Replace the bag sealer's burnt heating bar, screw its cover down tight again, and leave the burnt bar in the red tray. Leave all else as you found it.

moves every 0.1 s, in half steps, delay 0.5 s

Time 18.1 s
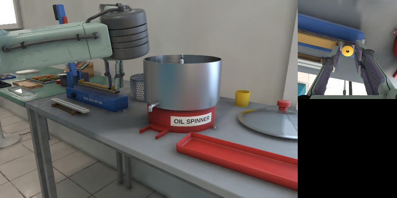C517 R466549461500600500585500447031e487502375

R500500500500614500500
R502498499500614500500e495474494
R500500500500618500500
R500500500500618500500e493470495
R500500500500616500500
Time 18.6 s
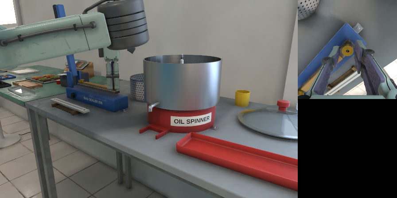C517 R466548461500600500494500400031e487497374

R502500499500616500500e492470497
R500500500500614500500
R500500500500614500500
R500500500500614500500e499496498
R499500498501616502500
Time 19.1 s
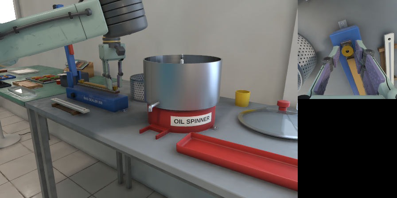C517 R466549461500600500410500456031e485491373

R500500500501616502500e503508497
R500498500500616500500
R500500500500616500500
R499500498500618500500e501504502
R500500500500618500500
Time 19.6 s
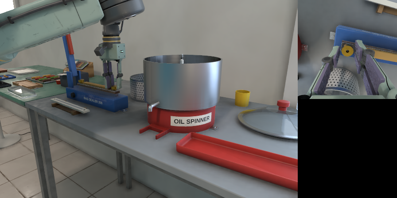C517 R466549461500600500418500557031e484485373

R498500501500618500500
R500500500500608500469e490474501
R500500500500572500500
R500500500500524500500
R500500500501462502500
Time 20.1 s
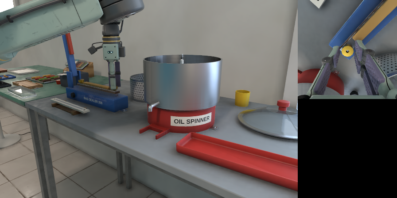C517 R466548461500600500510500600031e484485372

R500500500501412502500e508524501
R500498500500386500500
R500498500500382500500e510532505
R500498500500382500500
R500500500500384500500e507526505
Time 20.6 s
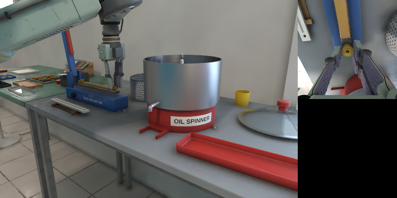C517 R466549461500600500575500566023e482482373

R500498500500386500500
R500498500500382500500e505524503
R500498500500382500500
R498498501500380500500e504522505
R498498501500384500500
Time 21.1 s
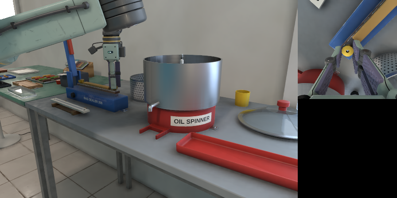C517 R466549461500600500489500599022e485490373

R500498500500384500500e504522502
R500498500500384500500
R500498500500382500500e503518503
R500498500500384500500
R500498500500382500500e501514504
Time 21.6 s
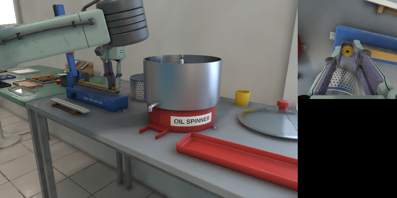C517 R466549461500600500408500538022e487496374

R500498500500382500500
R500498500500384500500e499490498
R500498500500384500500e497476497
R500498500500382500500
R500498500500384500500e501510502
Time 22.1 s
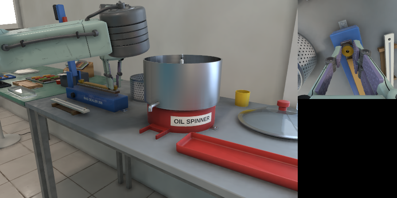C517 R466548461500600500422500438022e487502375

R500498500500384500500
R500498500500380500500e500500500
R500498500500382500500e499482493
R500498500500384500500e499486496
R500498500500392500500
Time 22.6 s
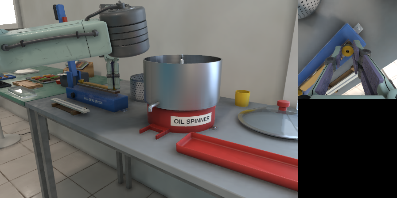C517 R466548461500600500518500402022e487502375

R500498500500430500500
R500500500500474500500
hold
hold
R500500500500548500510e499486496
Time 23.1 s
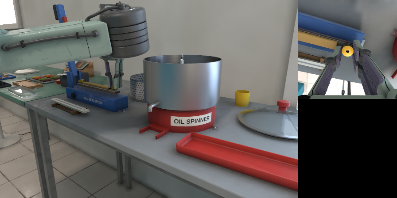C517 R466548461500600500595500468022e487502375

R500500500500594500509
R500500500500616500500e498478494
R500502500500614500500
R500500500500616500500e498480494
R500500500500618500500
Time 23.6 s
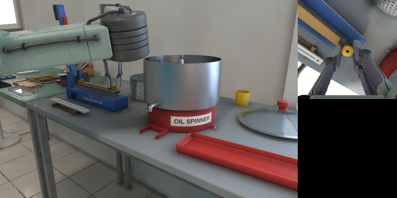C517 R466548461500600500600500499022e487504375

R500500500500616500500e496476495
R501500502500618500500
R500498500500616500500e495474497
R500500500500616500500
R500500500500614500500e493470498
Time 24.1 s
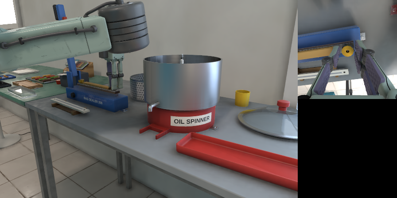C517 R466549461500600500556500417031e487499374

R500500500500618500500
R500500500500616500500e492470497
R500500500500616500500
R502498499500616500500
R502500499500614500500e500496497
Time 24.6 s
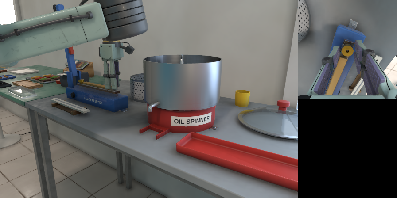C517 R466548461500600500455500411031e486493373

R500500500500618500500
R498500501500618500500e502502499
R499500498500616500500e502506499
R499500498501614502500
R500500500500618500500e500500497
